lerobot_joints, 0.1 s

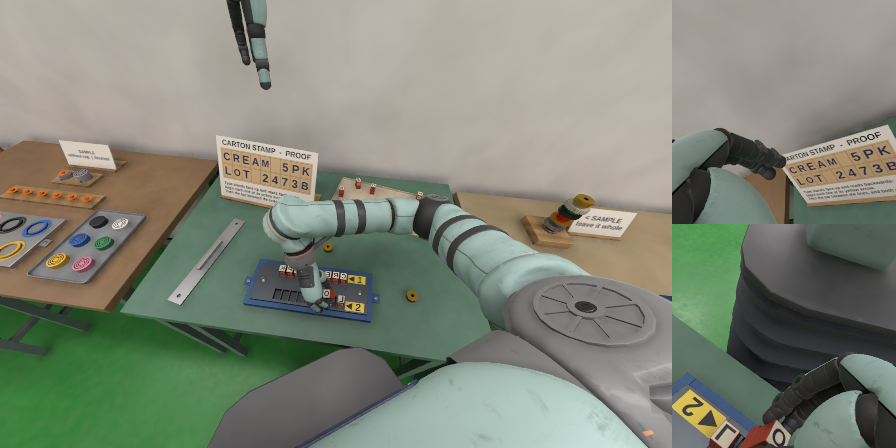R joints 58 33 -61 110 144 -135 -8, 287 -104 82, 3 -40 -91, -88 42 -21, 13, tips 12 26 104, 20 51 105, 5 51 105. L joints 143 31 -96 77 -101 93 -134, 462 -74 470, 0 0 -100, -100 0 0, 81, tips 13 10 103, 20 -89 104, 5 -89 105. Torso joints 297. Base. Head -23 47. Camera 104 -33 570, 58 -27 -77, -39 -92 3
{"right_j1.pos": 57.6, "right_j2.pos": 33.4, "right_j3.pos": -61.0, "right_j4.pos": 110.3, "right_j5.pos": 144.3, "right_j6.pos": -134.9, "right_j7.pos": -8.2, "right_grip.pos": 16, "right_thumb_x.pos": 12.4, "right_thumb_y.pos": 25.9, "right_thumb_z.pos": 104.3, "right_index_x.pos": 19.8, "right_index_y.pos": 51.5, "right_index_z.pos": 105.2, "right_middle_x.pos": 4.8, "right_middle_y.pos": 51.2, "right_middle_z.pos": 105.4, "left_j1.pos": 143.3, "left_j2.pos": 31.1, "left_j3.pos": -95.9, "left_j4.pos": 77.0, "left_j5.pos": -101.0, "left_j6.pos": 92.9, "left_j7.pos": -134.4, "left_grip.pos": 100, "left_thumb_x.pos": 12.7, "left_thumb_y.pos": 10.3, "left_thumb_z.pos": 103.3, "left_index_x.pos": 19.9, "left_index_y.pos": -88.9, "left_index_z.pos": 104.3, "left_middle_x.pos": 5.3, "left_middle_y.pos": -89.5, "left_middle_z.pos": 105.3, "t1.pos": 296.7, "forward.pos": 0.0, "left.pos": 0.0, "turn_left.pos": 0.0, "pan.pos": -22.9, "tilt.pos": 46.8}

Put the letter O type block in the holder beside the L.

{"right_j1.pos": 56.2, "right_j2.pos": 33.4, "right_j3.pos": -60.5, "right_j4.pos": 109.5, "right_j5.pos": 144.4, "right_j6.pos": -135.4, "right_j7.pos": -10.5, "right_grip.pos": 0, "right_thumb_x.pos": 13.3, "right_thumb_y.pos": 42.1, "right_thumb_z.pos": 99.3, "right_index_x.pos": 18.4, "right_index_y.pos": 43.0, "right_index_z.pos": 102.2, "right_middle_x.pos": 4.6, "right_middle_y.pos": 43.5, "right_middle_z.pos": 102.3, "left_j1.pos": 143.3, "left_j2.pos": 31.0, "left_j3.pos": -95.9, "left_j4.pos": 77.0, "left_j5.pos": -101.0, "left_j6.pos": 93.0, "left_j7.pos": -134.4, "left_grip.pos": 100, "left_thumb_x.pos": 12.7, "left_thumb_y.pos": 10.3, "left_thumb_z.pos": 103.3, "left_index_x.pos": 20.0, "left_index_y.pos": -89.0, "left_index_z.pos": 104.3, "left_middle_x.pos": 5.4, "left_middle_y.pos": -89.5, "left_middle_z.pos": 105.3, "t1.pos": 296.7, "forward.pos": 0.0, "left.pos": 0.0, "turn_left.pos": 0.0, "pan.pos": -22.9, "tilt.pos": 46.8}
